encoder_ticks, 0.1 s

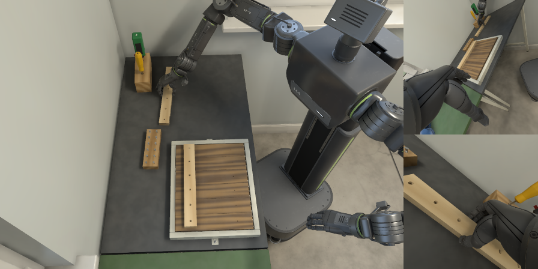R joints 81 86 -126 95 26 -25 96, 418 -530 799, 5 8 -100, 84 -54 0, 39, tips 13 14 104, 18 66 105, 3 66 105, -11 66 102, -23 65 92. L joints 115 108 -112 128 109 -67 -43, 332 341 1018, 0 0 -100, -50 87 0, 81, tips 13 10 103, 18 -89 104, 3 -90 105, -11 -90 102, -24 -88 86. Torso joints 746. Base. Camera 808 406 1993, -28 -46 -84, -85 53 0
2972,3022,610,3125,2341,1758,3139,39,13,14,104,18,66,105,3,66,105,-11,66,102,-23,65,92,3356,3277,771,3505,3293,1283,1564,81,13,10,103,18,-89,104,3,-90,105,-11,-90,102,-24,-88,86,746,0,0,2048

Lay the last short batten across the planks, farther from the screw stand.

2985,3037,614,3137,2366,1749,3104,24,14,38,98,17,51,102,3,57,103,-10,61,102,-23,61,92,3356,3278,771,3505,3293,1283,1563,81,13,10,103,18,-89,104,3,-90,105,-11,-90,102,-24,-88,86,746,0,0,2048
